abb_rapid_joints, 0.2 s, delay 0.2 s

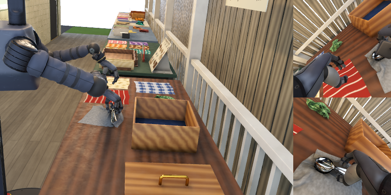R joints 65 -4 -94 79 30 -94 107, 513 96 32, -1 0 -100, 93 -36 -1, 30, tips 15 24 124, 23 70 125, 6 69 125, -10 40 66, -21 39 60. L joints 26 54 -20 110 53 -73 14, 536 313 140, 0 0 -100, -96 28 0, 25, tips 15 -27 124, 24 -67 125, 6 -67 125, -10 -40 66, -22 -39 60. Torso joints 695. Base. Camera 152 -1453 686, 32 89 -33, 95 -31 8
T_ROB_R: MoveAbsJ [64.6,-3.6,-93.9,78.9,30.3,-94.1,106.9], vmax, fine, tool0;
T_ROB_R: g_MoveTo 30.2;
T_ROB_R: Set_thumb [15.1,23.9,124.0];
T_ROB_R: Set_index [23.5,69.5,125.0];
T_ROB_R: Set_middle [6.1,68.6,124.7];
T_ROB_R: Set_ring [-9.8,40.0,66.0];
T_ROB_R: Set_little [-21.1,38.8,59.7];
T_ROB_L: MoveAbsJ [25.6,54.2,-20.4,110.3,53.3,-72.6,13.8], vmax, fine, tool0;
T_ROB_L: g_MoveTo 25.5;
T_ROB_L: Set_thumb [14.8,-26.6,124.1];
T_ROB_L: Set_index [23.8,-66.7,125.3];
T_ROB_L: Set_middle [6.3,-67.4,125.3];
T_ROB_L: Set_ring [-10.0,-40.3,66.2];
T_ROB_L: Set_little [-21.5,-39.1,59.6];
Set_torso [694.6];
Set_base [0.0,0.0,0.0];

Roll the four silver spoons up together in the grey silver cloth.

T_ROB_R: MoveAbsJ [65.0,-1.3,-95.2,81.7,29.7,-89.7,102.1], vmax, fine, tool0;
T_ROB_R: g_MoveTo 24.8;
T_ROB_R: Set_thumb [15.2,29.3,123.0];
T_ROB_R: Set_index [23.5,66.8,124.6];
T_ROB_R: Set_middle [6.1,66.3,123.8];
T_ROB_R: Set_ring [-9.8,40.1,64.7];
T_ROB_R: Set_little [-21.2,39.0,58.3];
T_ROB_L: g_MoveTo 25.3;
T_ROB_L: Set_thumb [15.0,-26.8,124.2];
T_ROB_L: Set_index [23.8,-66.9,125.4];
T_ROB_L: Set_middle [6.4,-67.3,125.5];
T_ROB_L: Set_ring [-9.9,-40.3,66.4];
T_ROB_L: Set_little [-21.3,-38.9,59.5];
Set_base [0.1,0.0,0.0];
